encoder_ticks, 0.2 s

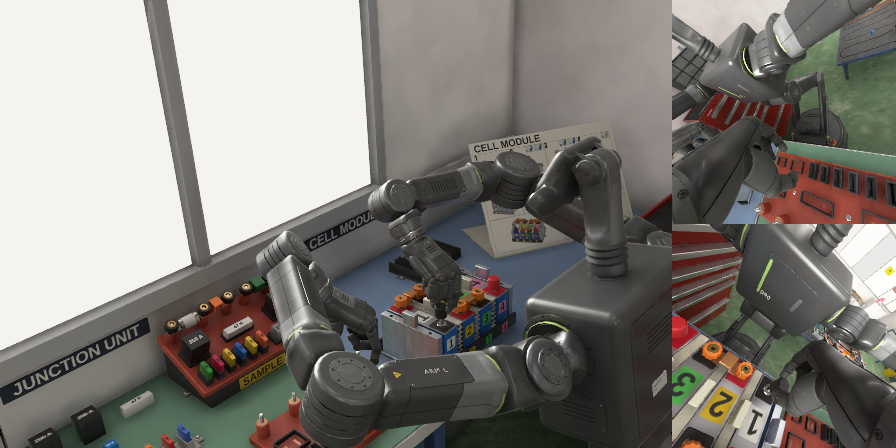R joints 120 -2 -88 75 146 -101 -96, 339 90 999, 0 0 -100, -100 0 0, 7, tips 16 32 124, 15 64 125, 7 44 63, -10 41 57, -21 41 52. L joints 149 70 -121 103 146 -110 -98, 328 335 1003, 0 -1 -100, 76 65 0, 20, tips 15 -22 124, 15 -71 126, 7 -43 74, -10 -40 66, -22 -39 59. Torso joints 175. Base. Camera -412 1020 1724, 68 -61 -41, -69 -72 -8
3417,2021,1043,2907,3714,900,959,7,16,32,124,15,64,125,7,44,63,-10,41,57,-21,41,52,3740,2843,669,3225,3710,796,930,20,15,-22,124,15,-71,126,7,-43,74,-10,-40,66,-22,-39,59,175,0,0,2048

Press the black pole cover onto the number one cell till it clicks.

3408,2021,1039,2910,3707,905,957,0,17,52,117,18,42,117,7,44,63,-11,42,56,-21,42,51,3740,2843,669,3224,3710,796,930,20,15,-22,124,15,-72,126,7,-43,74,-10,-40,66,-21,-39,59,175,0,0,2048
